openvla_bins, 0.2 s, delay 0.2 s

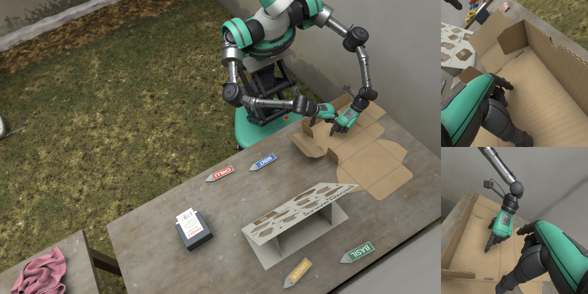R 460 -120 1290, 28 47 83, 93 -35 -12, 72, tips 15 -12 123, 15 106 124, 7 43 74, -10 40 66, -21 39 59. L 597 -90 1458, 13 54 83, 83 -52 21, 68, tips 15 11 123, 15 -101 125, 6 -44 74, -10 -40 67, -21 -39 60. Base. Camera 2049, -13 -53 -84

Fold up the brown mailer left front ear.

128 128 128 128 128 128 151 128 135 129 128 119 129 128 128 128 128 128 128 128 128 128 126 113 105 127 125 123 137 128 126 129 128 130 129 128 128 128 128 128 128 128 128 128 128 128 128
